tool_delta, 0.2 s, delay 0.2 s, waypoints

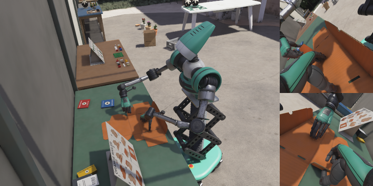R -174 1075 1442, 9 100 2, 20 0 -98, 19, tips 16 15 107, 19 56 108, 6 44 74, -10 40 66, -21 39 60. L -31 1106 1302, -10 100 -2, 23 0 -97, 96, tips 16 6 124, 21 -106 124, 4 -107 125, -12 -107 122, -28 -104 102. Base. Camera 1122, -4 53 85, 100 8 0

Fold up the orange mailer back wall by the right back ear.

R498499501499500500498t500500499i501495500m501500500r500500500l500500500 L504503518495503500500t499502499m503499502 B500500500
